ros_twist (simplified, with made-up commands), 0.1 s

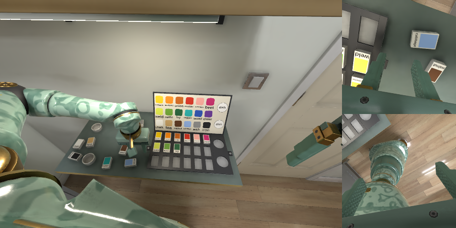R 294 -186 346, 0 0 -100, 0 -100 0, 110. L 302 267 71, 0 -1 -100, -41 91 0, 41. Base. Head 24 46. Camera 112 33 565, 63 28 -72, 41 -91 0

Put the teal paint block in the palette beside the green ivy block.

right_twist: {linear: {x: 0.000, y: 0.000, z: 0.000}, angular: {x: 0.00, y: 0.00, z: 0.00}}
right_gripper: {position: 0.110}
left_twist: {linear: {x: -0.157, y: 0.214, z: 0.001}, angular: {x: 0.02, y: 0.00, z: 0.07}}
left_gripper: {position: 0.041}
cmd_vel: {linear: {x: 0.000, y: 0.000}, angular: {z: 0.00}}
head: {pan: 0.00, tilt: 0.00}
